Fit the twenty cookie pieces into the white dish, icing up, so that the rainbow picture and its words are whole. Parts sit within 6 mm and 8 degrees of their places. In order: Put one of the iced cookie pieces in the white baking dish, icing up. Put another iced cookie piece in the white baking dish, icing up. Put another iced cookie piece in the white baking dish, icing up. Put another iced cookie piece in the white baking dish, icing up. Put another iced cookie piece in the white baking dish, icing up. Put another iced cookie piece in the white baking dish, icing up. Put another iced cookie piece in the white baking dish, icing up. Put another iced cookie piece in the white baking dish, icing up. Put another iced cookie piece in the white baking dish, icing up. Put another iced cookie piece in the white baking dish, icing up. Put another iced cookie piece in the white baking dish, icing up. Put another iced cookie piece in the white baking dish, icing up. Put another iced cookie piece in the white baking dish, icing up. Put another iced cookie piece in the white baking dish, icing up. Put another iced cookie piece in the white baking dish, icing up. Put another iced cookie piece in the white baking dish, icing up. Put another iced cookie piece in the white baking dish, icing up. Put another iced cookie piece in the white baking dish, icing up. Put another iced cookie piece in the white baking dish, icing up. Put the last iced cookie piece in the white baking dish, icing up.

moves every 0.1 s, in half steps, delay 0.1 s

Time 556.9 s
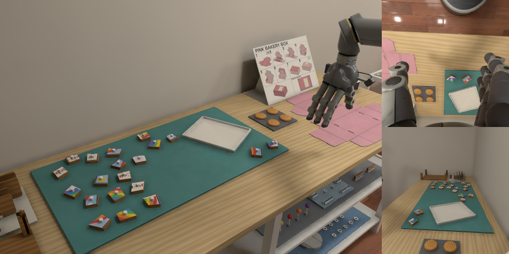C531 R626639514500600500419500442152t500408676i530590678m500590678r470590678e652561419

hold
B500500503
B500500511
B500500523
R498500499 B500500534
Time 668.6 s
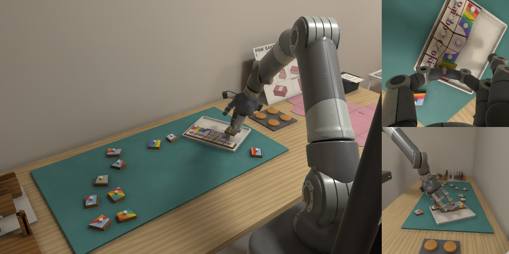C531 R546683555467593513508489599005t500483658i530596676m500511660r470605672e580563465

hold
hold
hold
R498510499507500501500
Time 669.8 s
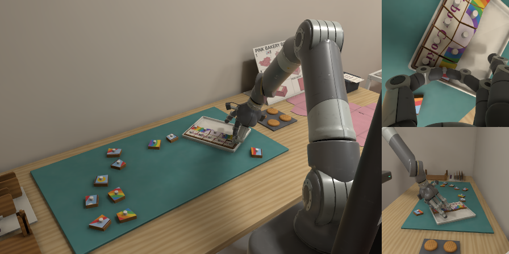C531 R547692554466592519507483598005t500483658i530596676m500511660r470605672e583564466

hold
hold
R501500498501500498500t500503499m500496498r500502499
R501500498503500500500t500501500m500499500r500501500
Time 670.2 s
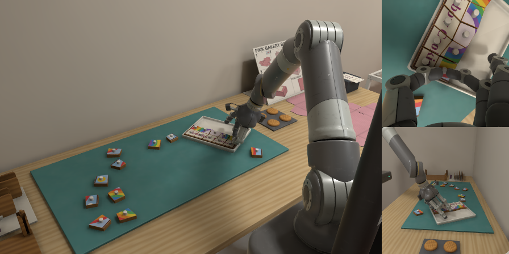C531 R547692554466592519507483598005t500483658i530596676m500512660r470605672e582564466

R500500500503500500500t500498500m500502500
R500496500503500500500t500497500m500503500
R500484500500500500500t500495500m500505500
R498470499497500500500t500494500i500511494m500508500r500508495
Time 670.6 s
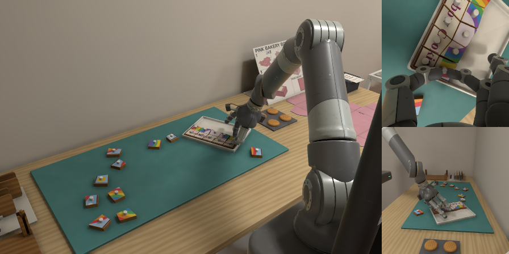C531 R547691554466592521507481598009t500482658i530596676m500514660r470605672e583563465

R489456491497494500500i500517490r500512492
R476450476497488500500i500516490r500509494
R451456453498476499500t500499500i500516489r500512491
R430470431500466497500i500513490r500510491
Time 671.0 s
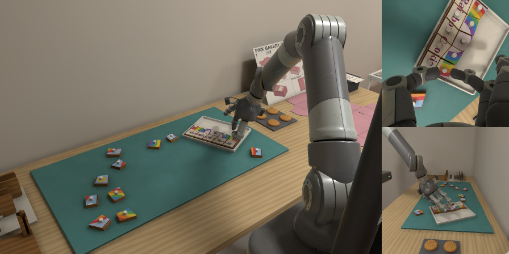C531 R543682550465592517501482598020t500477658i530612667m500520660r470614666e581558460

R416486420500460497500i500510492r500509492
R410496414497456497500r500505496
R407500412497454497500r500505496
R409500413500454497500i500501499r500505496
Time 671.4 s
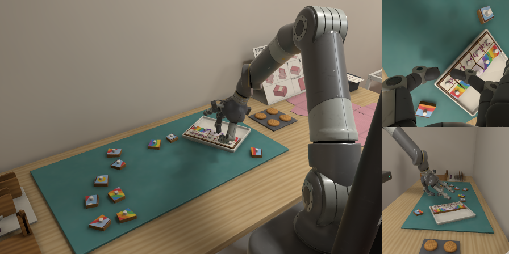C531 R525679531463593505469483594021t500476658i530624658m500521660r470620661e576553454

R408498410500454497500r500503497
R407500409500454497500
R407500412500456497500
R407500412498456499500
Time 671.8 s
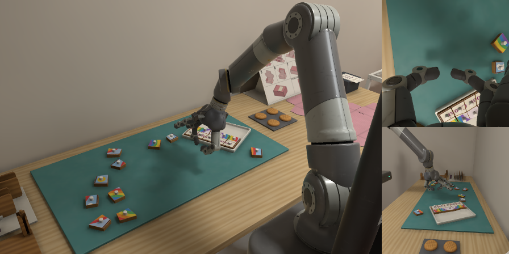C531 R505679511466594493438483577021t500476658i530624657m500521660r470624658e569551451

R407500412500454497500
R407500412501454498500
R406498410501456498500
R407500409501456498500
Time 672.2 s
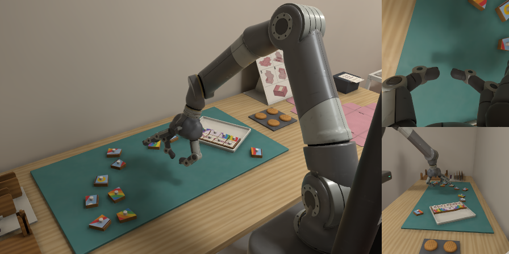C531 R484679490472595483415484551021t500476658i530624657m500521660r470624657e559552449

R407500409501454498500
R407500412501454498500
R406498410501456498500
R408500410503456500500
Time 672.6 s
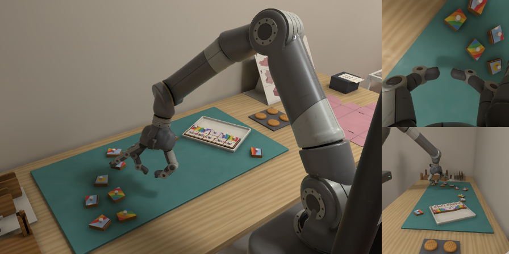C531 R464679470481595476403485518021t500476658i530624657m500521660r470624657e546556448

R407500409502454501500
R407500412502456501500
R413508417503460500500
R424520423503464500500
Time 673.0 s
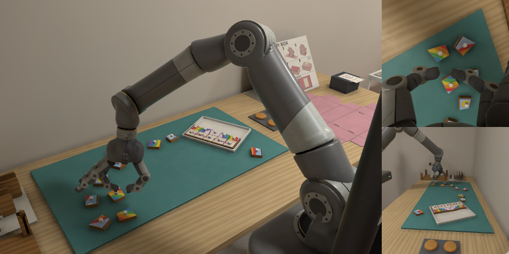C531 R444679450491596472402486484021t500476658i530624657m500521660r470624657e530564445

R445544444502474501500
R466560468500484503500
R486542488
hold
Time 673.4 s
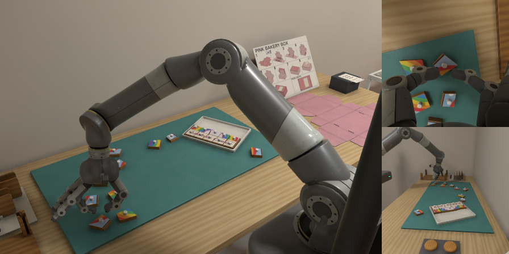C531 R433689438496596472407486466021t500476658i530624657m500521660r470624657e520573444

hold
R502498501500500500500
hold
hold
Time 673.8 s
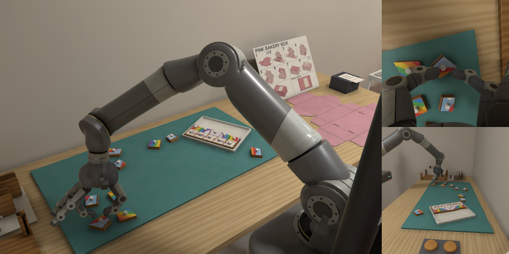C531 R433689439495596472407486466021t500476658i530624657m500521660r470624657e520573444

R501512498t500505500m500496500
R501522498m500495500
R500520497t500505500m500495500
R498512499t500504500m500495500
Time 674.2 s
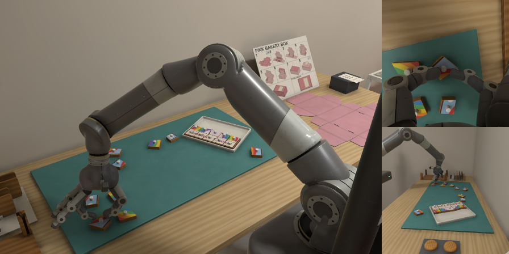C531 R433692438496596472407486466014t500480658i530624657m500517660r470624657e519574445

R500506500t500503500m500495500
Rt500504500m500495500
Rt500504500m500495500
Rt500500499m500499499
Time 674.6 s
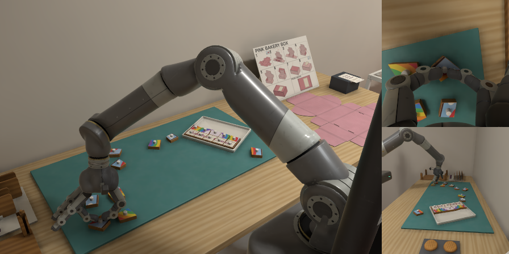C531 R433693438495596472407486466006t500484659i530624657m500513661r470624657e519575445

Rt500501498i500498502m500496497r500498502
R501498498t500502497i500494505m500495496r500493506
R501482498t500503498i500493506m500495498
R502462501t500504498i500492506m500494498r500492506
R507446514500508500500i500492506m500493497r500492506
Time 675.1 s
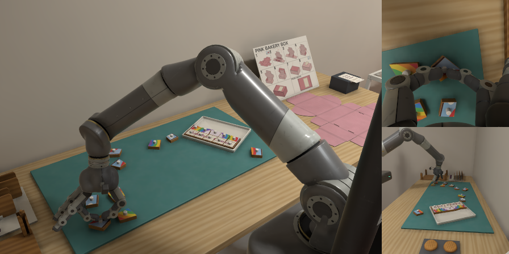C531 R433691438496596472407486466005t500483658i530619662m500512660r470618662e520573444

R516440530500518500500t500505497i500492506r500492506
R534448558500534500500i500492505m500492496r500492505
R548464582498550499500i500492505r500492505
R558482598500562497500i500492505r500492505
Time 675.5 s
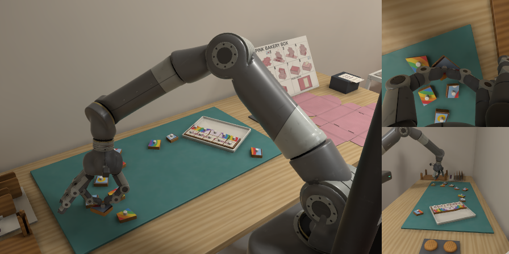C531 R438679448490596474402486485005t500483658i530609669m500511660r470609669e530563444

R561496603500566497500i500492505r500492505
R563500605498566499500i500492504r500493504
R563500607498566499500
R563500607500568497500
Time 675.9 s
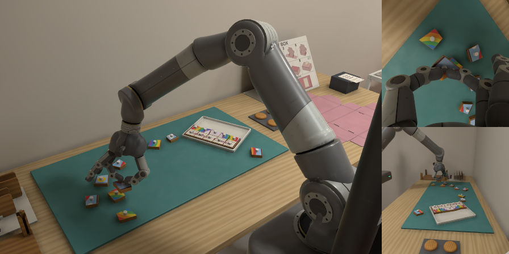C531 R451678471480596481407487535005t500483658i530599674m500511660r470600674e540558446

R562500606500568497500i500496501r500498501
R562498606501566498500
R562500606500566500500
R562500606500568500500
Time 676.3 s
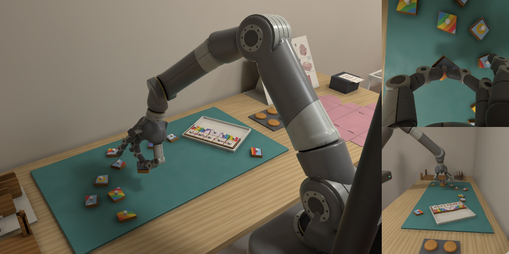C531 R465678495474596493437488577005t500483658i530595676m500511660r470598675e545556447

R562500606500568497500
R560500605498566499500
R557500605500566500500
R562500606501568498500
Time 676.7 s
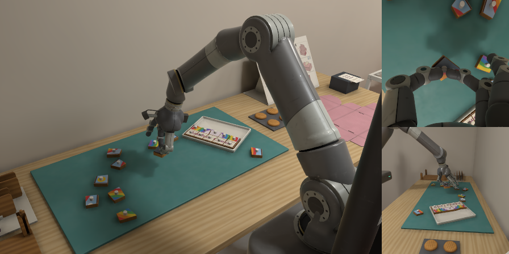C531 R478678519474596505484490598005t500483658i530594676m500511660r470598675e545558450

R560498605500568500500
R557500605500566500500
R558500608500566500500
R559500606500568500500
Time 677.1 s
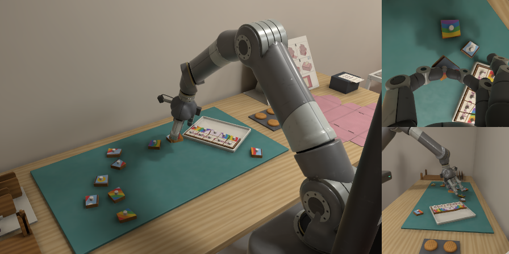C531 R491678544480597516536492593005t500483658i530594676m500511660r470598675e542565455

R559500606500568500500
R559500606501566498500
R557502605503566500500
R551506597502562501500
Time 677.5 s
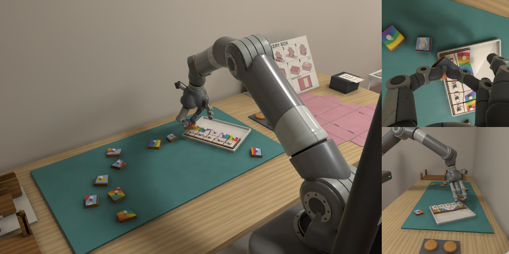C531 R504678568491597523578492562005t500483658i530594676m500511660r470598675e537579464

R546510587502554501500
R536526565503540500500
R521538540503524500500
R510526519502512501500
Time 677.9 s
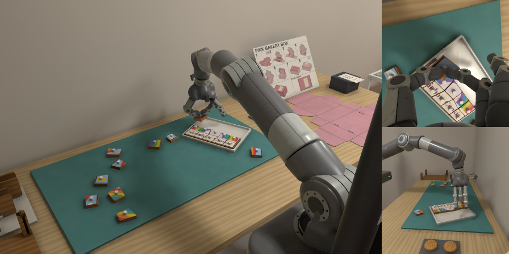C531 R513682585500597525595492530005t500483658i530594676m500511660r470598675e538598474

hold
hold
hold
R498508499499500502500
